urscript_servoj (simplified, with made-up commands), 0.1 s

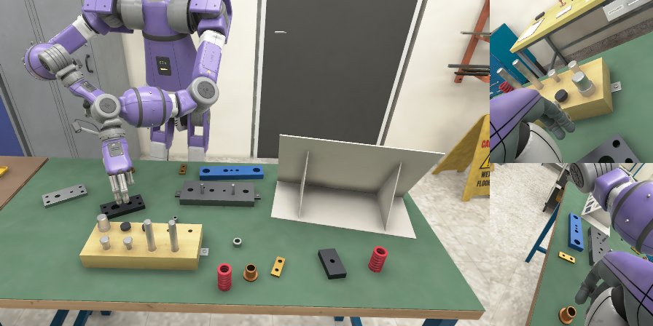R joints 47 49 -41 123 81 -76 -30, 341 -100 148, 0 0 -100, 9 100 0, 26, tips 16 18 107, 16 75 108, 6 43 75, -10 40 66. L joints 61 8 -55 73 6 -94 80, 570 64 67, 0 0 -100, -80 -60 0, 77, tips 15 -1 124, 24 -93 125, 6 -93 125, -10 -40 66. Torso joints 519. Base. Camera 1212 513 632, -83 -13 -55, -18 98 3
right: servoj([0.8238, 0.8627, -0.7229, 2.1541, 1.4108, -1.3209, -0.5175])
right: rq_move(186)
right: set_thumb([0.016, 0.018, 0.107])
right: set_index([0.016, 0.075, 0.108])
right: set_middle([0.006, 0.043, 0.075])
right: set_ring([-0.010, 0.040, 0.066])
left: servoj([1.0682, 0.1399, -0.9561, 1.2686, 0.0961, -1.6348, 1.4011])
left: rq_move(49)
left: set_thumb([0.015, -0.001, 0.124])
left: set_index([0.024, -0.093, 0.125])
left: set_middle([0.006, -0.093, 0.125])
left: set_ring([-0.010, -0.040, 0.066])
set_torso([0.519])
set_base([0.000, 0.000, 0.0000])

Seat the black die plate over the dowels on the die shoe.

right: servoj([0.8157, 0.8648, -0.7250, 2.1539, 1.4057, -1.3137, -0.5216])
right: rq_move(187)
right: set_middle([0.006, 0.044, 0.075])
left: servoj([1.0509, 0.1178, -0.9585, 1.2092, 0.0733, -1.5971, 1.4429])
left: set_index([0.023, -0.093, 0.125])
left: set_ring([-0.010, -0.040, 0.067])
set_base([0.000, 0.000, -0.0001])
